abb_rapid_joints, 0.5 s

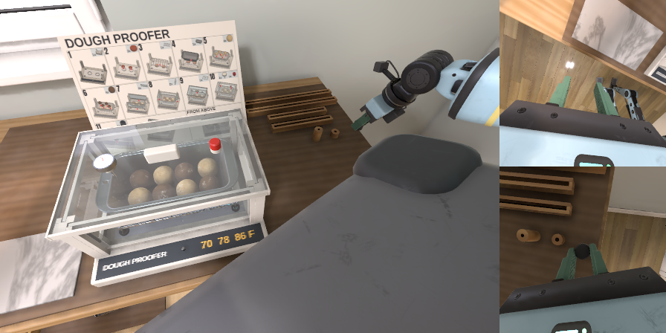R joints 133 105 -118 106 81 -60 6, 387 -599 61, 37 -1 -93, -4 -100 0, 26. L joints 123 78 -85 114 95 -97 27, 432 409 213, 9 -2 -100, -17 -99 0, 45. Torso joints 425. Base. Head -36 52. Camera 165 -44 506, 50 -36 -79, -58 -81 0
T_ROB_R: MoveAbsJ [132.7,104.9,-118.0,105.9,80.5,-59.7,5.6], vmax, fine, tool0;
T_ROB_R: g_MoveTo 26.3;
T_ROB_L: MoveAbsJ [122.9,77.8,-84.5,114.1,95.1,-96.9,26.9], vmax, fine, tool0;
T_ROB_L: g_MoveTo 44.8;
Set_torso [424.5];
Set_base [0.0,0.0,0.0];
Set_head [-35.7,52.2];

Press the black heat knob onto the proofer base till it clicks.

T_ROB_R: MoveAbsJ [136.8,109.4,-102.3,119.2,82.9,-79.8,13.0], vmax, fine, tool0;
T_ROB_R: g_MoveTo 0.9;
Set_head [-35.5,52.2];
